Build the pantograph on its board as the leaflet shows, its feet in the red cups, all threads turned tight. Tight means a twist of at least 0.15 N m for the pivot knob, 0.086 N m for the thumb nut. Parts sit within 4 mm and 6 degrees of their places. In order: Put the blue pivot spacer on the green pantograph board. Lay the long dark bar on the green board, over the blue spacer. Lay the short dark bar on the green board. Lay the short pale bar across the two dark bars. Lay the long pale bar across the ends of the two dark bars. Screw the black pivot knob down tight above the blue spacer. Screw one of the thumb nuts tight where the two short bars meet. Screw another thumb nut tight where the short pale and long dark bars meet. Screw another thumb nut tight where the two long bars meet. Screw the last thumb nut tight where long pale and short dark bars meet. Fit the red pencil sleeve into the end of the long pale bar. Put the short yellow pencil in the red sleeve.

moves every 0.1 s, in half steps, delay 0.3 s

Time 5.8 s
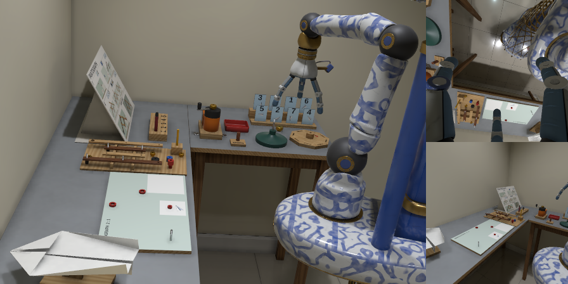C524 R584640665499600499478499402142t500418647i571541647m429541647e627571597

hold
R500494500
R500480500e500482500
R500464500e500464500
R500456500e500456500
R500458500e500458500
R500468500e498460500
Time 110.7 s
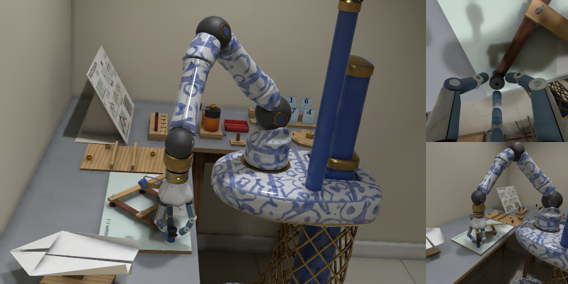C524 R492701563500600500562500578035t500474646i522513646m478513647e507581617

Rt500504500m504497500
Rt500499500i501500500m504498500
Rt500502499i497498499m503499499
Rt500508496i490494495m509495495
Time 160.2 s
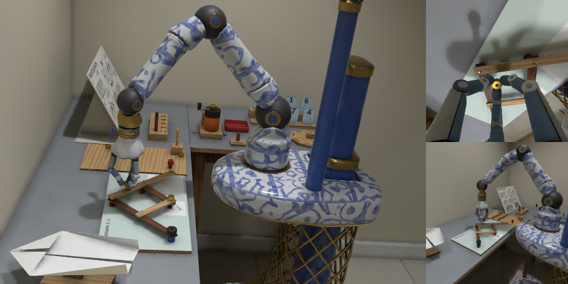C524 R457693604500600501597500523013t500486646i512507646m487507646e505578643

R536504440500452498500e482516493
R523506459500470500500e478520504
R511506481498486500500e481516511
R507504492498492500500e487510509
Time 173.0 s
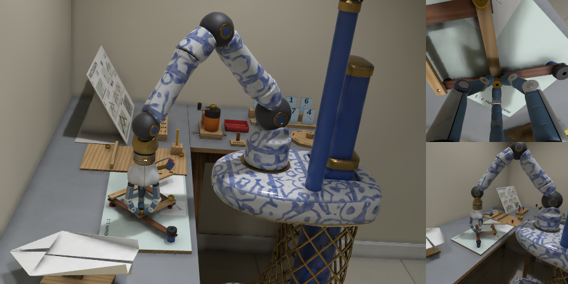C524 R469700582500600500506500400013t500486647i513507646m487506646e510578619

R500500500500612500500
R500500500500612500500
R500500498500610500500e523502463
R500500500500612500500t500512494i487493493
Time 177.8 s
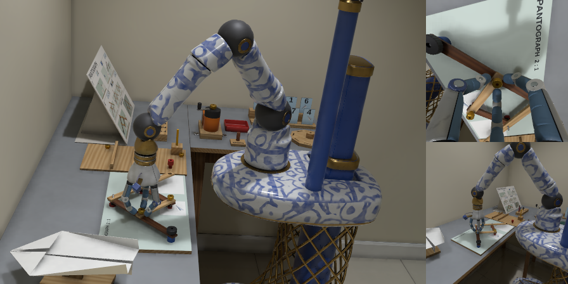C524 R470700582499600500414499551027t500479647i518511647m482511647e522579601

R500498500498384500500
R500500500500384500500
R500500500500384500500e484500523
R500500500500384500500
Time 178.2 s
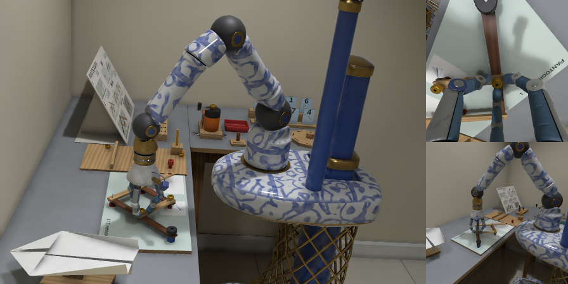C524 R470700582500600500405500467027t500479647i518511647m482511647e517578608

R502500500500386500500
R500500500500386500500
R500500500500384500500
R500498500500384500500
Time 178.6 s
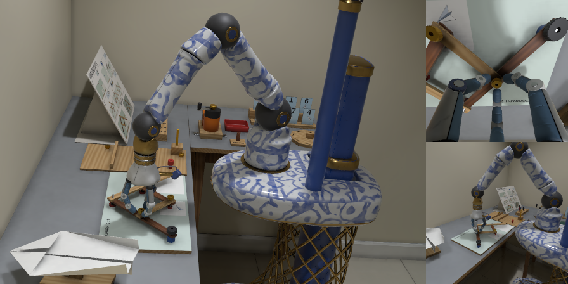C524 R470700582499600500464500407027t500479647i518511647m482511647e514578614

R500500500500384500500
R500500500500386500500
R500500500500384500500
R500498500500384500500
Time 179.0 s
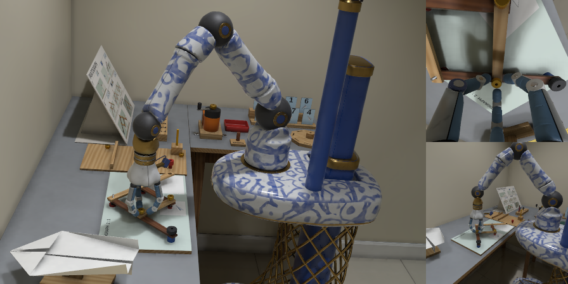C524 R470700582500600500548500412027t500479647i518511647m482511647e509578620

R500500500500384500500
R500500500500384500500
R500500500500386500500
R500500500500386500500e482514529
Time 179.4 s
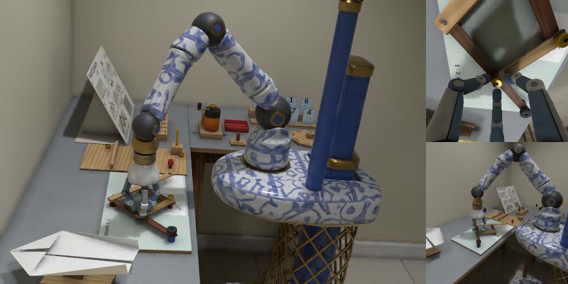C524 R470700582500600500598500480027t500479647i518511647m482511647e505581627

R502500500498392500500t500504500i498498500m503498500
R502500500498432500500t500506500i496497500m505497500
Rt500506500i496497500m505497500
R500500500500496500500t500506500i495497500m505497500
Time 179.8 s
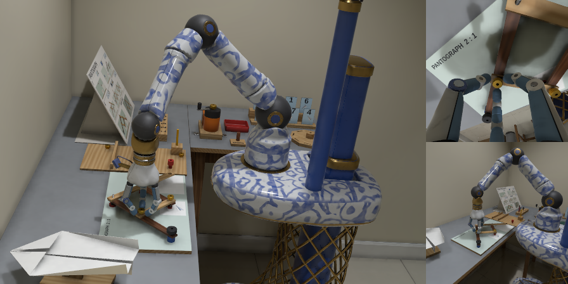C524 R470700582500600500579500561026t500479647i518511647m482511647e500584634

Rt500501500i499500500m505497500
Rt500502499i498499499m502499499
Rt500509496i490494495m509495495
Rt500514493i484490491m515492490
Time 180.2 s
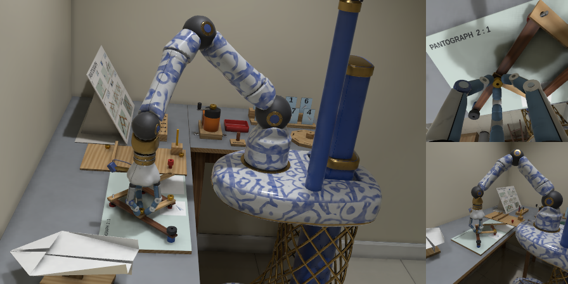C524 R470700582500600500565500576016t500485648i515509647m487508647e498585637

R500500500500506500500t500514493i483490490m516491490
R500500502500528500500
R500500502500556500500m514492492
R500500502500586500500t500514493m516491491
R500500502502604500500t500516492i481489489m517490489
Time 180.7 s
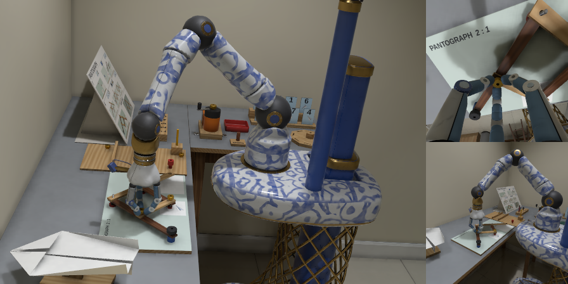C524 R470700582500600500568500573013t500486647i514509647m488507646e498585636

R500500500502614498500t500517490i479489487m519488487
R502500500500616498500t500518490m520487486
R502500502500616500500
R502500502500614500500i478489487
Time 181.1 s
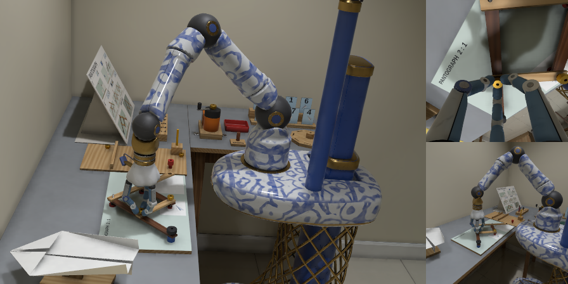C524 R469700582500600500599500516013t500486647i514507646m489507646e502583632

R502500500500614500500
R504500500500616498500
R504500500502616498500
R502500500502616500500
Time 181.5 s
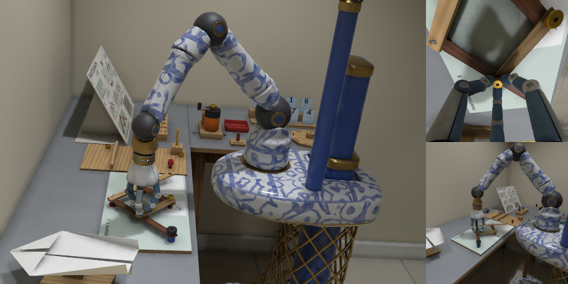C524 R469700582500600499576500435012t500487646i514507646m489507646e506580625

R502500500500616500500
R502500498500616500500
R502500498500614500500
R502500498500614500500m519486486
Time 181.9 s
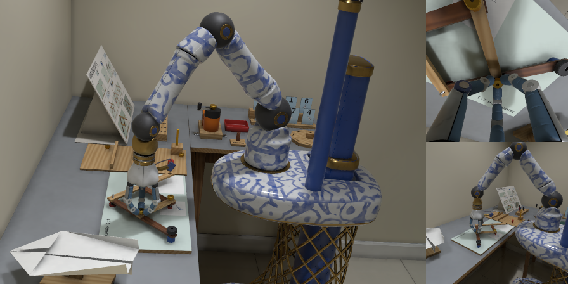C524 R469700582500600500498500400012t500487646i514507646m489507646e510578618

R502500498500616500500
R500500498500616500500e523502463
R500500498500616500500
R500500498500616502500
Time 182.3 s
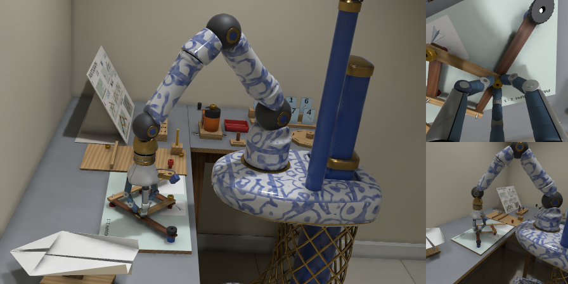C524 R470700582500600500423500436012t500487646i514507646m488507646e514578612

R500500498500616502500
R500500500500614500500
R498500500500614500500
R498500500500616502500
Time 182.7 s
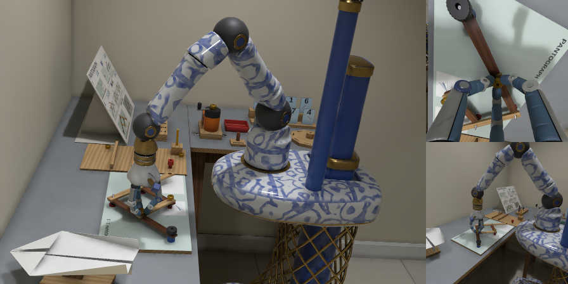C524 R470701582500600500402500518012t500486647i513507646m488507646e519578605

R498500500500616502500
R498500500500612500500
R498500502500600500500
R498500502502586502500
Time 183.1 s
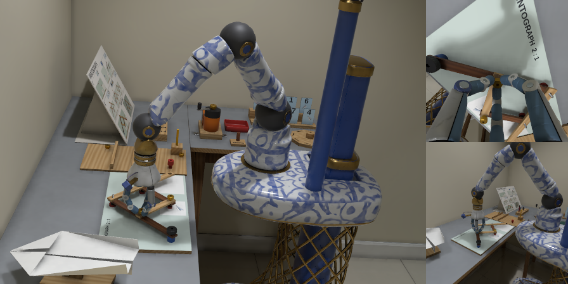C524 R470701582500600500450500587012t500486647i513507646m488507646e523580599

R498500502502576502500
R498500502500570500500
R498500502500564500500
R498500502500560500500
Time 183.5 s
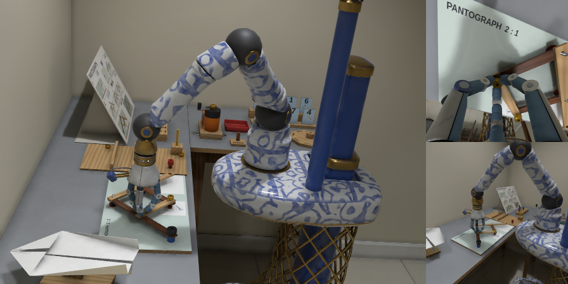C524 R470701581500600500519500598012t500487646i513507646m488507646e527582593

R500500504500556500500i478491486m519485486
R500500504500550500500
R500500504502544500500
R500500504502540500500
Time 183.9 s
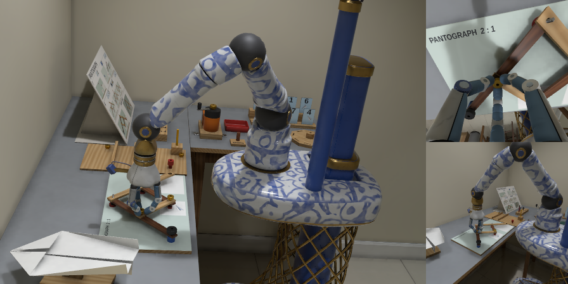C524 R470701581500600499562500579012t500487646i514506646m489508646e529584589

R500498504500538500500i477493487m518483486
R500498504500536500500
R500500504500534500500i476494487m517481486
R500500504502534500500e509512485
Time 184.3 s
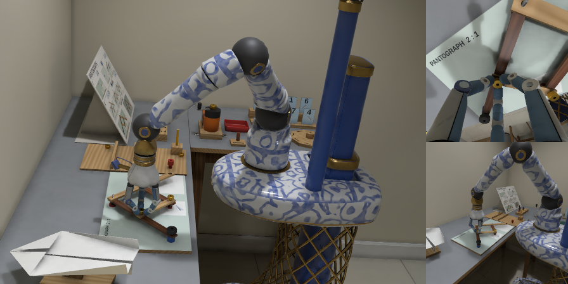C524 R470701581500600500584500555012t500487646i514505646m489509646e531586586

R500498504502536500500
R500498504500532500500
R500500504500520500500i475495486m516480486
hold
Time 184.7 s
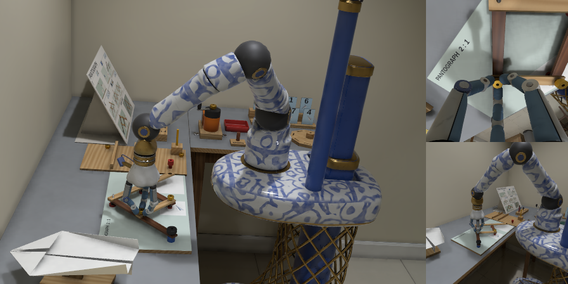C524 R470701581500600500595500531013t500487646i514505646m489509646e533587583

hold
Rt500513493i482494491m515487490
Rt500505498i493499497m504494497
Rt500499500i500501500m499500500
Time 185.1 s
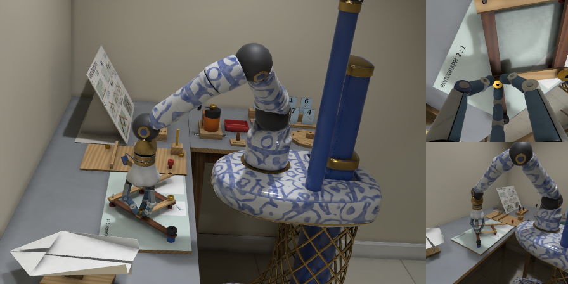C524 R470701581500600500598500519013t500487646i515505646m489509646e534588582

Rt500499500i501501500m498500500
Rt500498500i501501500m498500500
Ri502502500
Rt500494499i505504500m495501499
Rt500493499i504505500m492501499
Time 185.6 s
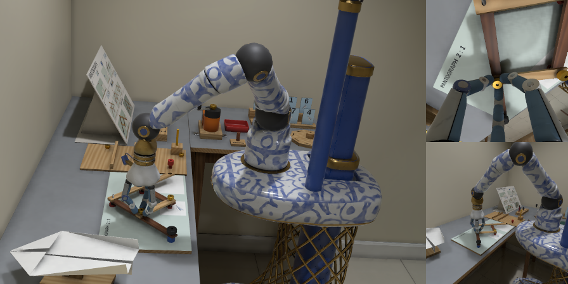C524 R469701582500600500598500519018t500484647i516506646m487511647e534588582

Rt500494500m493501500
hold
hold
Ri500501500
hold
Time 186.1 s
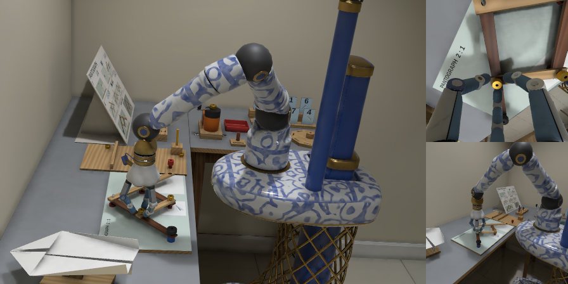C524 R470701582500600500598500519029t500477646i520510646m481512646e533588582

Rm500499500
hold
R500496500
R500486500
R502474504500498500500t500501500
R506466526500480500500m501500500
R512464553500456500500
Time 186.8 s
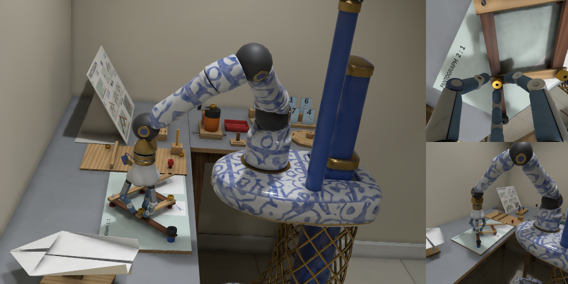C524 R470700582500600500598500519031t500476647i520512647m479511646e534588582

R516476581500432500500
R519492600502412498500
R521500606502404498500
R523500604502400498500
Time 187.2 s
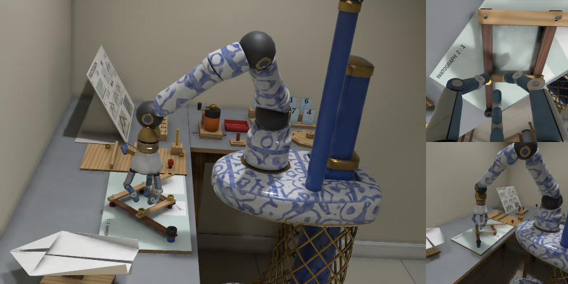C524 R471693590499600500591501541030t500477647i520512647m480511646e535582588

R521498598500400498500
R521498596502400498500
R520500594502400500500
R520500594500398498500
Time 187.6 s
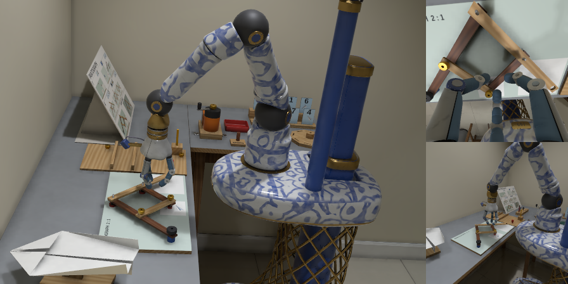C524 R476693612500600500542500591030t500477647i520512647m480512646e531572605

R520498592500398498500
R520498592502398498500
R520500590502400500500
R520502590500400498500
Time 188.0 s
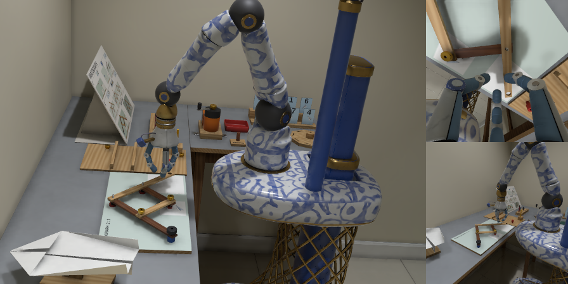C524 R480693632500600499468500595030t500477647i520512647m480512646e529567621

R520500592500398498500
R520500594502398498500e497498546
R520500594502400500500e497500544
R521500596500400498500
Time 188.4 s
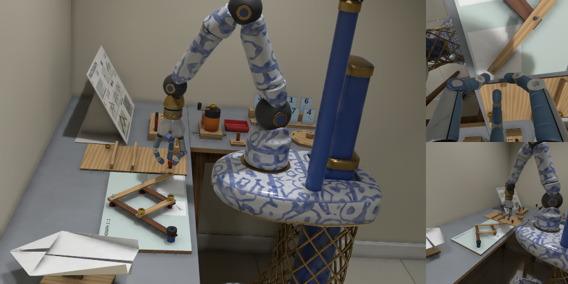C524 R485693652500600499412500547030t500477647i520512647m480512646e529564635

R523500600500400498500
R523500602502402500500
R523504602502406500500
R519508596502414500500
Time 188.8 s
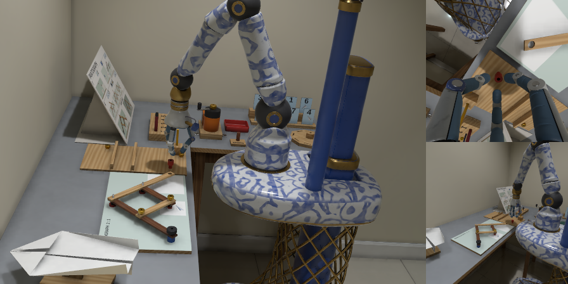C524 R489693672500600499403500474030t500477647i520512647m480512646e529564646

R513516569502436500500
R509522539502460500500
R505520516502478500500
R502512504500490500500
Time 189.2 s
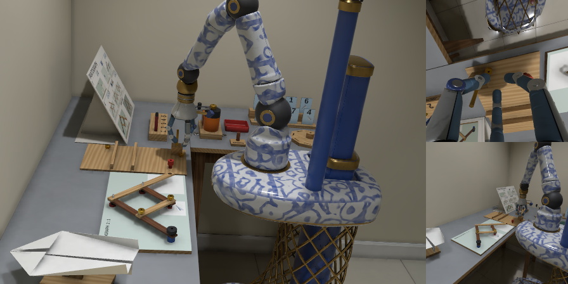C524 R494694693499600500439499420030t500477647i520512647m480512646e528566659

R500504500500496500500
R500500500
hold
hold
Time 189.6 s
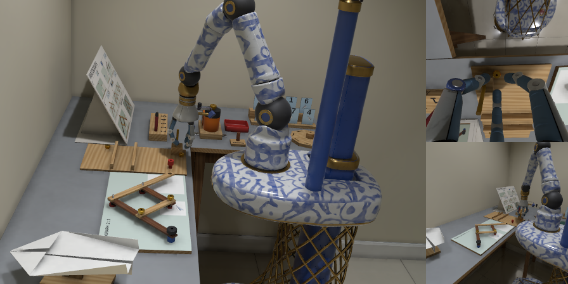C524 R494698696500600500452500412030t500477647i520512647m480512646e527568664

R500512498
R500526498
R500536500
R500540500
R500534500
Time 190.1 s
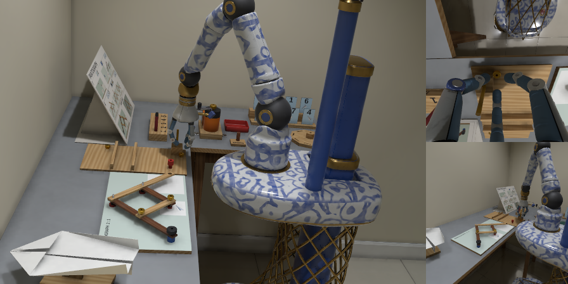C524 R494699696499600500452500412030t500477647i520512647m480512646e526569665

R500524500
R500514500
hold
hold
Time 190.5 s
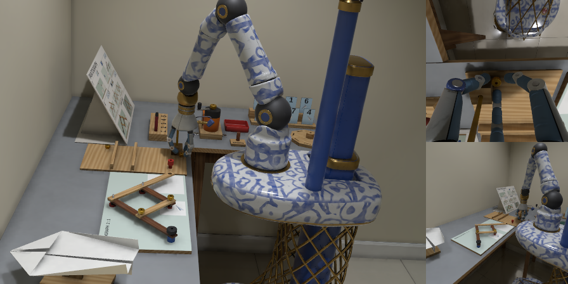C524 R494707696500600500452500412030t500477647i520512647m480512646e521573669

Rt500503500i498499500m502499500
Rt500505500i496498500m504498500
Rt500505500i496498500
Rt500505500i496497500m504498500
Rt500505500i496497500m504498500
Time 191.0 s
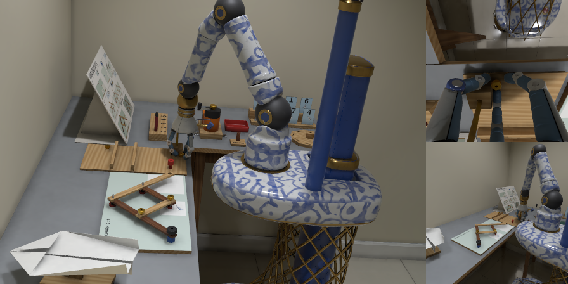C524 R494709696499600500452500412029t500478647i520512647m481511646e520574670

Rt500505500i496497500m504498500
Rt500500499i495498500m499500500
Ri495498500
Rt500505498i495498497m506496497
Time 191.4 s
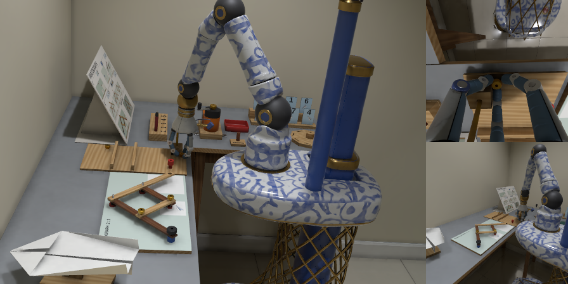C524 R494708696499600500452500412018t500484647i515509647m485509647e520574670

Rt500510497i493496495m512493495
R500496500t500509497m511494495
R500482500t500509496i492495495m511493494
R500466500
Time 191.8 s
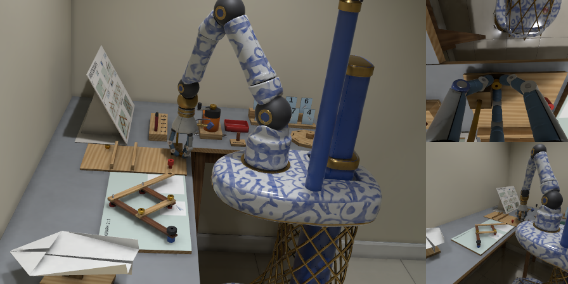C524 R494708696499600500452500412016t500485646i512507647m484509647e520574670

R500456500m510493495
R500454500
R500466500
R500482500
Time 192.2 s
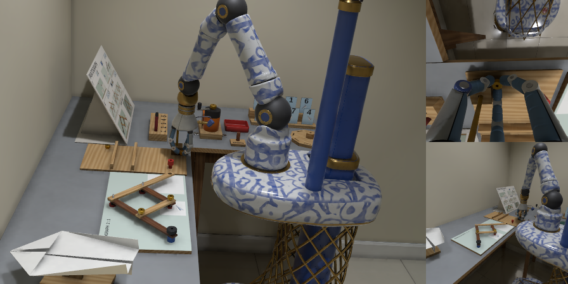C524 R494705696499600500452500412014t500486647i512507646m486509646e522572668

hold
R500498500
hold
hold
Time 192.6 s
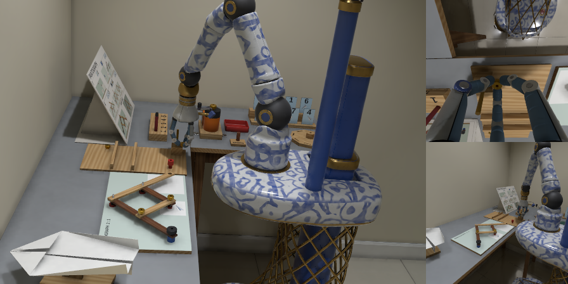C524 R494698696499600500452500412014t500487647i512507646m486509647e527568664

R496488494500492500500
R489476481500480500500
R475476452500462500500
R461484423500444500500
R452492406500432500500i492495496m510492494e493494463
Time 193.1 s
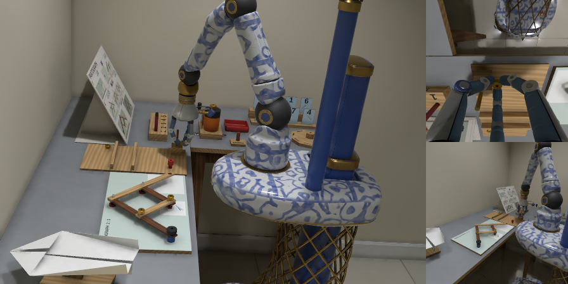C524 R494696695499600500456500410014t500487647i512507646m486509647e528568663

R451496404500426500500e486500467
R452500406500424500500t500509496i491495496m512491494
R454500411498426500500t500510495i489494494m513491493
R456500411498426500500t500511494i488493493m514490492
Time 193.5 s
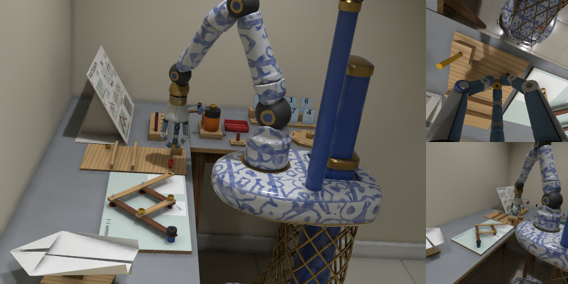C524 R485693678499600500498500400014t500486647i512507646m486509646e529565657

R456500413498424500500
R456500415500424500500
R458500417500426500500
R458500415498426502500
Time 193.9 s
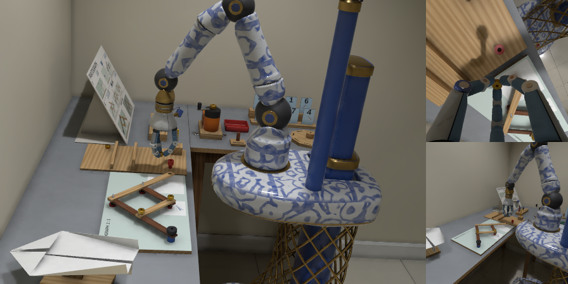C524 R476693659500600500552500415013t500487646i512507646m486509646e525566652

R458500413498426500500
R456498413498426500500
R456500413498426502500
R454500411498424502500
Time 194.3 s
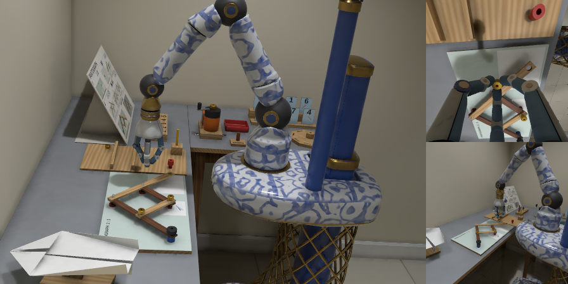C524 R466693641500600501590500457013t500487646i512507646m486509646e519569649

R454500407500426500500
R454500405500428500500e448540494
R454500409498434502500e445550510
R463502431498450502500e453546513
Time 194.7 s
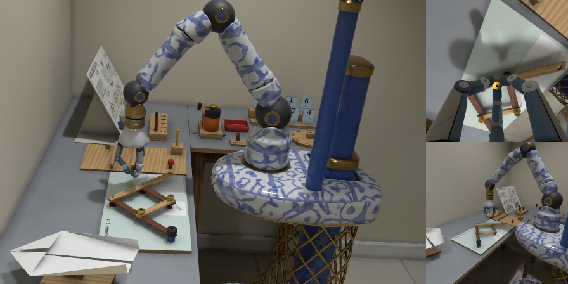C524 R456693621500600500599500512013t500487646i512507646m486509646e511574646

R475506452498468500500e465538508
R488506473498482500500t499509496i491493495m513492493e477524506
R495506490500492502500t499507497i493495496m511493494e487514509
R498504498t499508497
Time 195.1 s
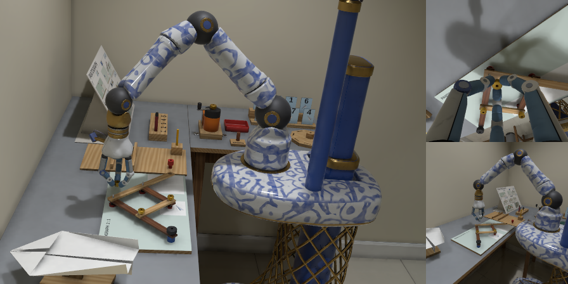C524 R448693604500600501585499553013t500487646i512507646m486509646e500584646

R500502500t499508496
Rt499508496
hold
R500500500
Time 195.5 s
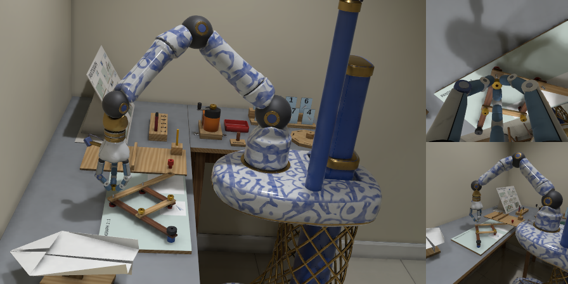C524 R446694602500600501582500558014t500486647i512507646m486509646e497587647

R500508500
R500514500e489512507
R500518500e487516511
R500516500e489516509
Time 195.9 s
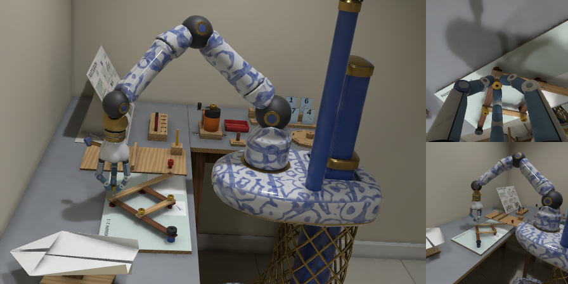C524 R446694602500600501582500558014t500486647i513507646m486509646e497587647

R500512500
R500508500
hold
hold
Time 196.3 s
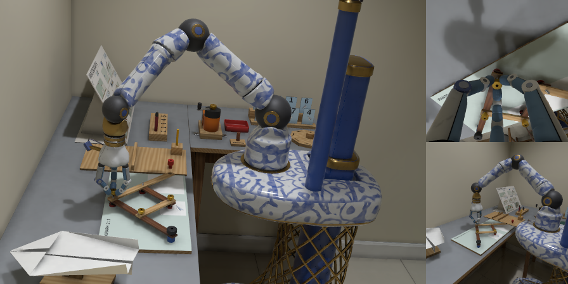C524 R446698602500600501582500558014t500486647i513507646m486509646e494590648

hold
R500504500
R500510500
hold
hold
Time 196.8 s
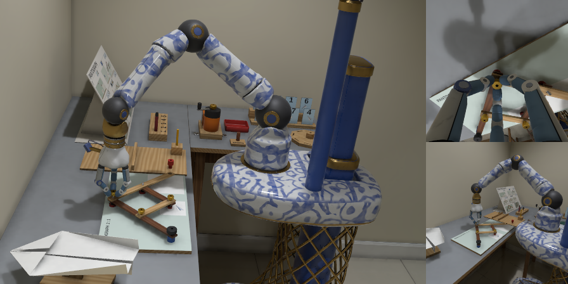C524 R446699602500600501582500558014t500486647i513507646m486509646e494591648

Rt499509496i491495495m511491493
Rt499508496i493496496m510492494
R500502500500506500500t499510496i490494495m512491493
R500502502500544500500t499509496i492495496m511492494
R500500502500586500500t499510496i490494495m512491493
